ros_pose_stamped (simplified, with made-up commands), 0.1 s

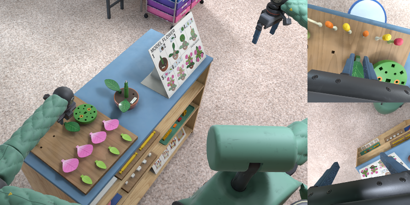R 493 -651 429, 0 0 -100, 0 100 0, 110. L 852 205 63, 21 6 -98, 30 -95 0, 24. Camera -77 450 1293, 48 -42 -77, -60 -80 5
right_pose: {position: {x: 0.4932, y: -0.6506, z: 0.4293}, orientation: {x: 0.000, y: -1.000, z: -0.001, w: 0.001}}
right_gripper: {position: 0.1100}
left_pose: {position: {x: 0.8521, y: 0.2052, z: 0.0631}, orientation: {x: -0.983, y: -0.150, z: -0.109, w: 0.015}}
left_gripper: {position: 0.0237}

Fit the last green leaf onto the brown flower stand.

right_pose: {position: {x: 0.4933, y: -0.6506, z: 0.4293}, orientation: {x: -0.001, y: -1.000, z: -0.001, w: 0.002}}
left_pose: {position: {x: 0.8526, y: 0.2050, z: 0.0496}, orientation: {x: -0.983, y: -0.150, z: -0.109, w: 0.014}}
